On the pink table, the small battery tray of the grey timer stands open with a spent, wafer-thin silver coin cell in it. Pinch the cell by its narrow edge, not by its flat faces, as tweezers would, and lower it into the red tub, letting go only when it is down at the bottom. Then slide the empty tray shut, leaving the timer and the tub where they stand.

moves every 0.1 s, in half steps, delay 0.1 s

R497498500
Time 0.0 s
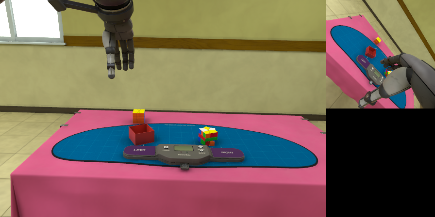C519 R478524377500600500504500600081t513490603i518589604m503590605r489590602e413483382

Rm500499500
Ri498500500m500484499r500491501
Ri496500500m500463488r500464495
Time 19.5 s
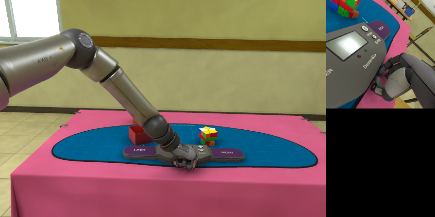C519 R523612422500598521600500498001t515530590i515550592m505537563r491534556e452515393

R498498504i499500500
hold
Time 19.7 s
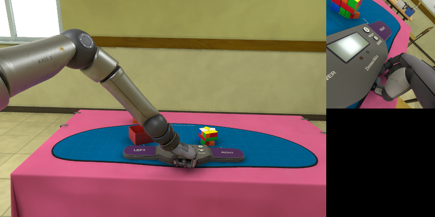C519 R523612423500598521600500498001t515530590i515550592m505537563r491534555e452515393

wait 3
R499498501
hold
Ri500499499
R499498501
hold
hold
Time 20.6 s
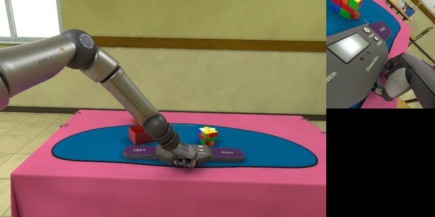C519 R523612423500598521600500498001t514530590i515549591m505537563r491534555e452515393

R496494490t501490500i499509500
R499490477t500480500i498520499
R497478460t499473503i497527504
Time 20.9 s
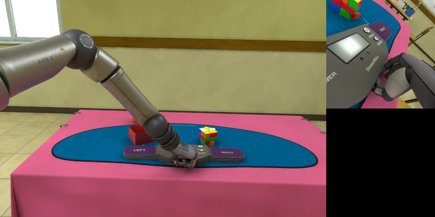C519 R523612423500598521600500498001t514529590i515550591m505537563r491534555e452515393

R498462446t499481510i498524513
R495436440t499483512i500521511e488438487
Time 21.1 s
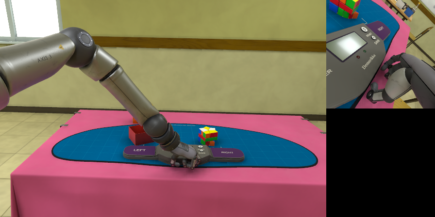C519 R523611420500598521600500498028t514512592i513568593m505537563r491534555e451514392

R497414439t500485508e490420477
R496408445t501489503i501504501
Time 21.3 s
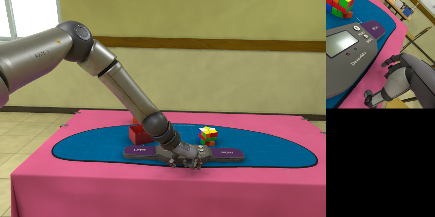C519 R523607416501598521600500498047t514501601i512584603m505537563r491534555e450510392

R497414452t499495500i500501500
R497432463t499498500
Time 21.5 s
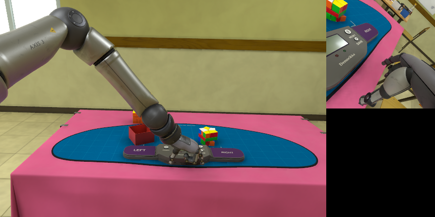C519 R523599411501598521600500498059t514491604i513589604m505537563r491534555e449502390

R497452473
R497472484
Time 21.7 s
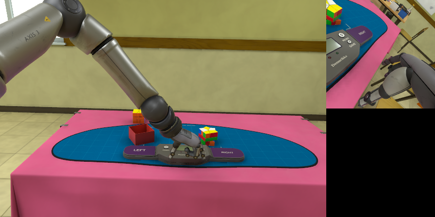C519 R523593408501598521600500498060t513490603i513589604m505537563r491534555e449496387

hold
R497494497
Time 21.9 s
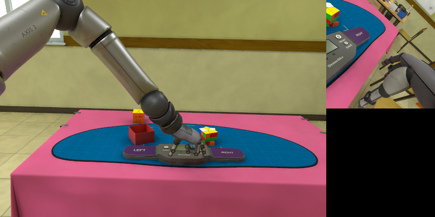C519 R523590406501598521600500498061t513489603i513589604m505537563r491534555e449493385

hold
hold
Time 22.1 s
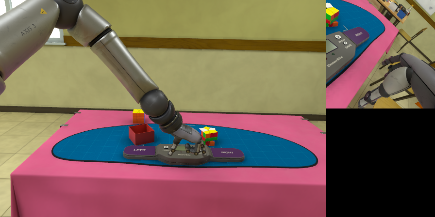C519 R522590406500598521600500498061t513489603i513589604m505537563r491534555e449493384

hold
hold
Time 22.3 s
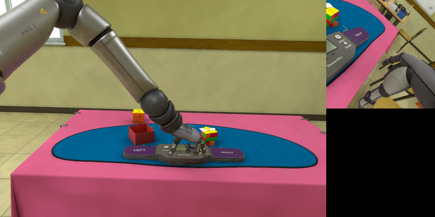C519 R522590406500598521600500498061t513489603i513589604m505537563r491534555e449493384

hold
hold
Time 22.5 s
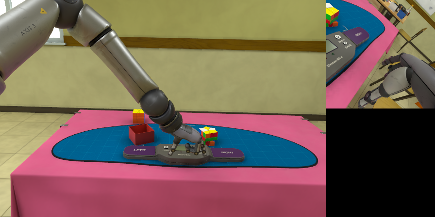C519 R522590406500598521600500498061t513489603i513589604m505537563r491534555e449493384

hold
hold
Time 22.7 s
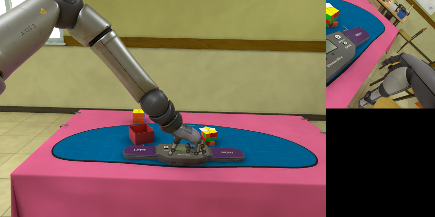C519 R522590406500598521600500498061t513489603i513589604m505537563r491534555e449493384

hold
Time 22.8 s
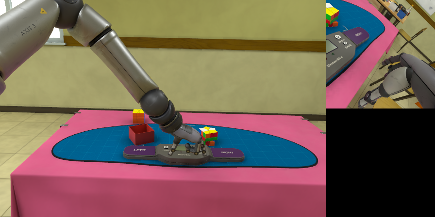C519 R522590406500598521600500498061t513489603i513589604m505537563r491534555e449493384

hold
hold
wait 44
done
